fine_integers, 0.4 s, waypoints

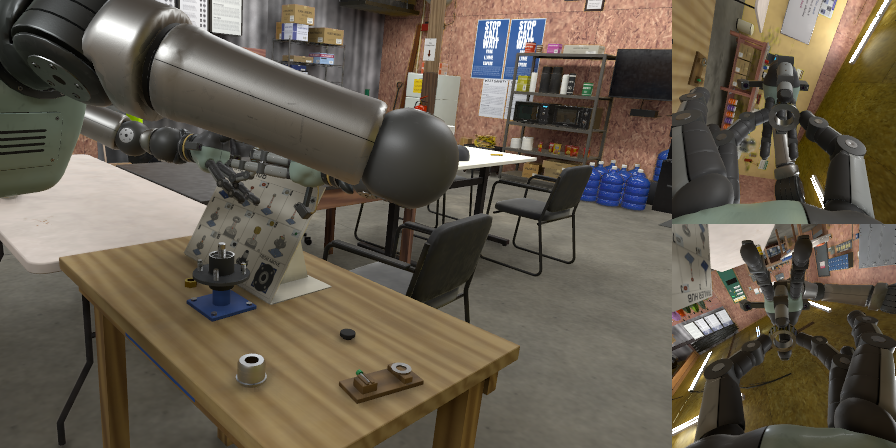R 503 -131 303, 1 100 0, -97 1 24, 27, tips 0 -24 145, 23 77 145, 0 21 146, -23 78 145. L 504 -107 303, 0 -100 3, 25 3 97, 31, tips 0 26 145, 23 -86 141, 0 -23 146, -23 -86 141. Base. Camera -287 -749 459, 84 48 -27, 51 -86 6
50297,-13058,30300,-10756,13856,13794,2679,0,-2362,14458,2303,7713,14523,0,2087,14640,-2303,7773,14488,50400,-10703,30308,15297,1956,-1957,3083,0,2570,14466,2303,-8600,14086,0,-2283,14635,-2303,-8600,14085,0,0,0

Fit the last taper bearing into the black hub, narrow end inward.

50324,-13248,30307,-10748,13866,13799,2896,0,-2464,14459,2303,7715,14519,0,2194,14643,-2303,7816,14477,50402,-10653,30315,15295,1949,-1948,1610,0,1300,14082,2303,-7788,14552,0,-310,13944,-2303,-7788,14551,10,10,3
